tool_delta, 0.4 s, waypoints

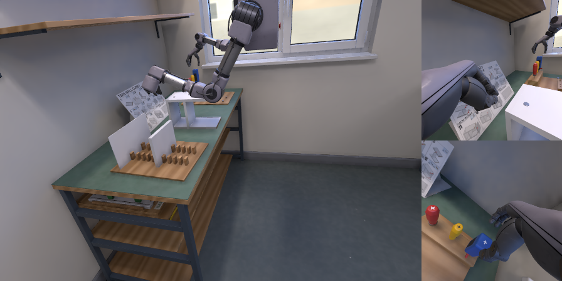R -180 339 2015, 0 100 0, -99 0 17, 65, tips 15 7 124, 24 87 126, 5 87 126, -14 87 122, -36 86 109. L -346 360 1351, 20 75 63, 60 42 -68, 0, tips 14 -38 123, 20 -48 125, 5 -50 124, -11 -51 122, -37 -88 109. Base. Camera 1417, -5 47 88, 99 11 0

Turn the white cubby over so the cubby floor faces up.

R500500500499500501501t500500500i500499500m500501500r500500500l500500500 L500500500t500497500i500498500m500501500r500500500l500500500 B497514505
